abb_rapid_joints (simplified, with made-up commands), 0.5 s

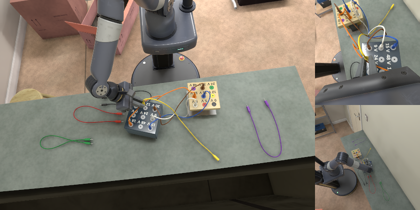R joints 32 46 84 32 71 -135, 477 -124 154, 4 57 -82, 100 -6 1, 10. Torso joints 545. Base. Camera 811 -22 968, -36 -4 -93, 9 99 -8
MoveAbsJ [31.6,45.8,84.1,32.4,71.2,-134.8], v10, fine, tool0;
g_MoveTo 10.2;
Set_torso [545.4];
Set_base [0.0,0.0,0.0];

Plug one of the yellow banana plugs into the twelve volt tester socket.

MoveAbsJ [31.4,48.4,84.2,33.1,68.7,-136.2], v50, fine, tool0;
g_MoveTo 0.1;
Set_base [0.1,0.0,0.0];
